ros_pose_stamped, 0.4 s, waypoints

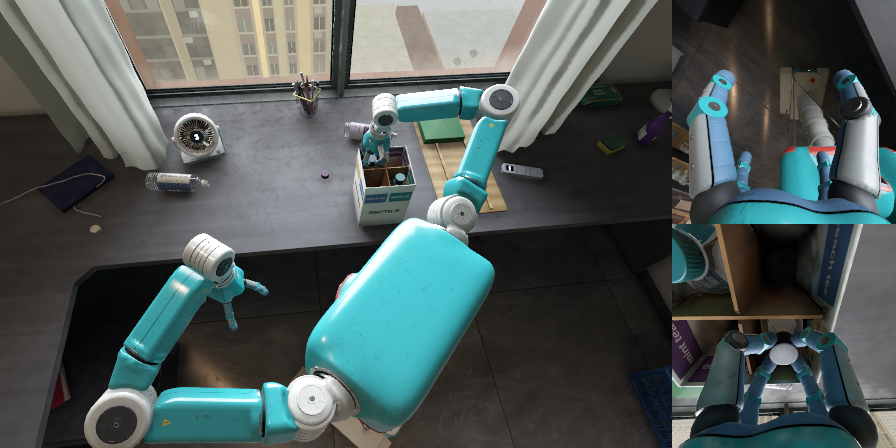R 367 -410 982, 5 0 -100, 100 0 5, 23, tips 0 -19 121, 18 0 122, 0 18 123, -18 0 122. L 340 201 1078, -1 -1 -100, 72 -69 0, 126, tips 0 71 123, 71 0 123, 0 -71 123, -71 0 123. Base. Camera -2 305 1930, 28 -41 -87, -78 -62 4
right_pose: {position: {x: 0.3670, y: -0.4104, z: 0.9821}, orientation: {x: 0.706, y: 0.708, z: 0.019, w: 0.019}}
right_gripper: {position: 0.0233}
right_thumb: {thumb_x: 0.0000, thumb_y: -0.0188, thumb_z: 0.1215}
right_index: {index_x: 0.0185, index_y: 0.0000, index_z: 0.1221}
right_middle: {middle_x: 0.0000, middle_y: 0.0179, middle_z: 0.1227}
right_ring: {ring_x: -0.0184, ring_y: 0.0000, ring_z: 0.1218}
left_pose: {position: {x: 0.3398, y: 0.2011, z: 1.0781}, orientation: {x: 0.919, y: 0.394, z: -0.006, w: 0.004}}
left_gripper: {position: 0.1261}
left_thumb: {thumb_x: 0.0000, thumb_y: 0.0709, thumb_z: 0.1231}
left_index: {index_x: 0.0707, index_y: 0.0000, index_z: 0.1232}
left_middle: {middle_x: 0.0000, middle_y: -0.0712, middle_z: 0.1230}
left_ring: {ring_x: -0.0711, ring_y: 0.0000, ring_z: 0.1233}
base: {forward: 0.0000, left: 0.0000, turn_left: 0.000}

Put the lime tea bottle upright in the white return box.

right_pose: {position: {x: 0.3670, y: -0.4102, z: 0.9829}, orientation: {x: 0.708, y: 0.706, z: 0.013, w: 0.015}}
right_gripper: {position: 0.0251}
right_thumb: {thumb_x: 0.0000, thumb_y: -0.0207, thumb_z: 0.1217}
right_index: {index_x: 0.0203, index_y: 0.0000, index_z: 0.1223}
right_middle: {middle_x: 0.0000, middle_y: 0.0198, middle_z: 0.1230}
right_ring: {ring_x: -0.0204, ring_y: 0.0000, ring_z: 0.1220}
left_pose: {position: {x: 0.3398, y: 0.2011, z: 1.0779}, orientation: {x: 0.919, y: 0.394, z: -0.006, w: 0.004}}
left_gripper: {position: 0.1259}
left_index: {index_x: 0.0716, index_y: 0.0000, index_z: 0.1226}
left_middle: {middle_x: 0.0000, middle_y: -0.0715, middle_z: 0.1226}
left_ring: {ring_x: -0.0716, ring_y: 0.0000, ring_z: 0.1226}
base: {forward: 0.0001, left: 0.0000, turn_left: 0.000}
